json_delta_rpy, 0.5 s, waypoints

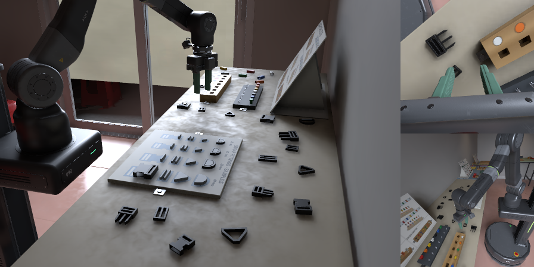R 429 397 67, 0 -1 -100, 49 87 -1, 44. Base. Camera 737 -823 457, -23 88 -41, 97 25 0

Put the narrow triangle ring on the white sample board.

{"arm": {"position": {"x": -52.9, "y": 195.1, "z": -9.8}, "rotation": {"roll": 0.7, "pitch": 0.0, "yaw": -22.0}}}
